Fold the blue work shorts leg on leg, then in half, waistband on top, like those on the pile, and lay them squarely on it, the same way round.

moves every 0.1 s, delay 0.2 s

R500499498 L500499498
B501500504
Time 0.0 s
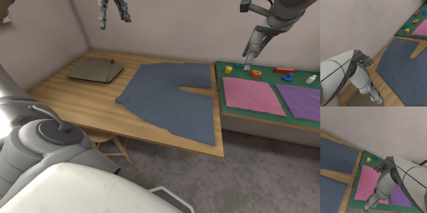C548 R577554353500600500551500586103t509490633i525612635m507613635r489613631e624526271 L459532386500600500449500414104t509510633i525388635m506387635r489387631e381527324 E531548

B504499515
B508497529
B511496543
R501500500 B514495555
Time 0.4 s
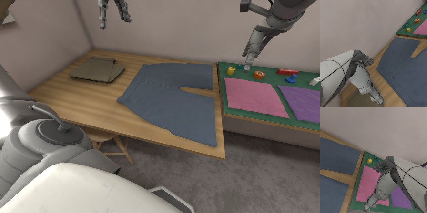C548 R577554353500600500551500586103t509490633i525612635m507613635r489613631e624526272 L459532386500600500449500414104t509510633i525388635m506387635r489387631e381527324 E531548

B517495565
B519494572
B520494575
B520494574
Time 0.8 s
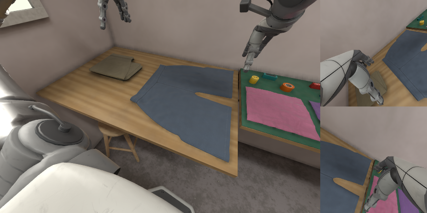C548 R577554353500600500551500586103t509490633i525612635m507613635r489613631e624526272 L459532386500600500449500414104t509510633i525388635m506387635r489387631e381527324 E531548

B519494572
B517495566
B515495557
B512496545
